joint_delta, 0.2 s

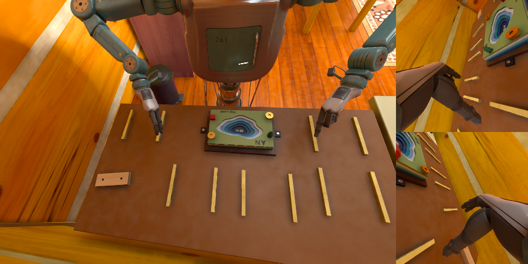R joints 101 87 -124 136 12 -34 53, 423 -294 135, 41 -8 -91, 77 56 30, 96, tips 15 -12 123, 24 105 124, 7 106 126. L joints 95 94 -114 132 38 -22 15, 416 328 139, 45 10 -89, -65 72 -24, 71, tips 15 12 123, 15 -104 124, 6 -43 74. Torso joints 376. Base. Camera 745 -11 722, -44 -16 -89, -11 99 -12

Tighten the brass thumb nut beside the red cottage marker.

R515561510473667591232500t500500501i500500501m500500500 L500500500500500499500500t500500500i500499500m500500500 B500500500
